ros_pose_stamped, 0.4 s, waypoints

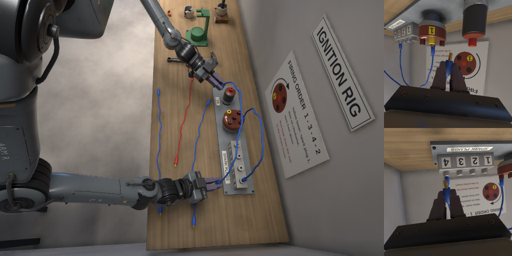R 394 -307 151, 87 25 -42, -30 95 -6, 14. L 414 117 178, 79 -49 -37, 57 82 13, 14. Base. Camera 263 -459 925, 4 43 -90, 100 4 6
right_pose: {position: {x: 0.3944, y: -0.3067, z: 0.1506}, orientation: {x: -0.145, y: 0.831, z: 0.057, w: 0.534}}
right_gripper: {position: 0.0139}
left_pose: {position: {x: 0.4140, y: 0.1169, z: 0.1784}, orientation: {x: 0.281, y: 0.780, z: -0.116, w: 0.547}}
left_gripper: {position: 0.0139}
base: {forward: 0.0000, left: 0.0000, turn_left: 0.000}

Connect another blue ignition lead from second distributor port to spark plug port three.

right_pose: {position: {x: 0.4668, y: -0.2455, z: 0.1396}, orientation: {x: -0.125, y: 0.769, z: 0.102, w: 0.618}}
right_gripper: {position: 0.0002}
left_pose: {position: {x: 0.4798, y: 0.0566, z: 0.1672}, orientation: {x: 0.223, y: 0.746, z: -0.178, w: 0.602}}
left_gripper: {position: 0.0002}
base: {forward: -0.0001, left: 0.0000, turn_left: 0.000}
